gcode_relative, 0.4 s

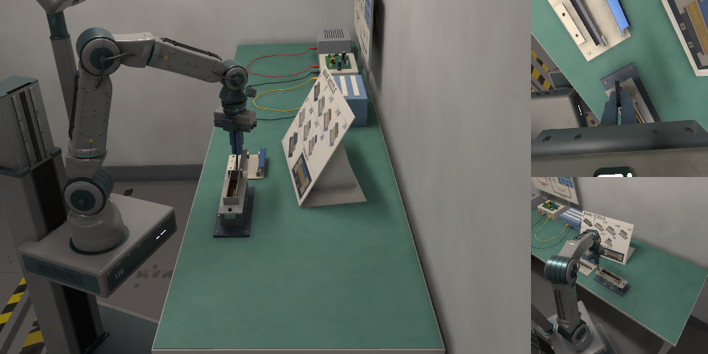R 356 299 138, -1 0 -100, 100 -1 -1, 4. Base. Camera 1124 -1031 909, -40 78 -49, 90 43 -5

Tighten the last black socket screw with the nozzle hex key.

G91 G1 X4.7 Y-1.0 Z-0.2 A0.0 B-0.2 C-24.2 S0.3
